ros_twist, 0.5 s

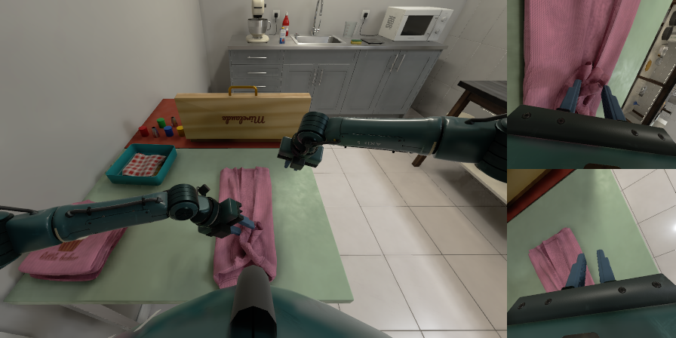R 575 -122 931, 44 4 -90, -22 -96 -15, 20. L 403 26 848, 17 -59 -79, 9 -79 61, 37. Base. Head 0 43. Camera 112 0 1349, 73 0 -68, 0 -100 0

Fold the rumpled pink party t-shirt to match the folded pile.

right_twist: {linear: {x: 0.000, y: 0.000, z: 0.000}, angular: {x: 0.00, y: 0.00, z: 0.00}}
right_gripper: {position: 0.020}
left_twist: {linear: {x: 0.000, y: -0.005, z: -0.006}, angular: {x: 0.00, y: 0.00, z: 0.00}}
left_gripper: {position: 0.032}
cmd_vel: {linear: {x: 0.000, y: 0.000}, angular: {z: 0.000}}
head: {pan: 0.00, tilt: 0.00}
